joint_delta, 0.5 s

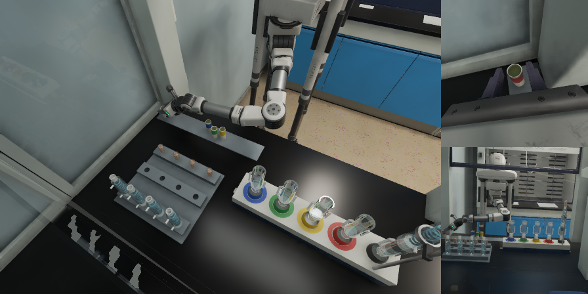R joints -25 76 98 107 94 31 15, 644 -423 71, -1 -84 -55, -100 1 0, 44. Torso joints 655. Base. Camera 1169 265 862, -47 -32 -82, -51 86 -4

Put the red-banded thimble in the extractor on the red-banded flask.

R500500500500499500501479 B500500500
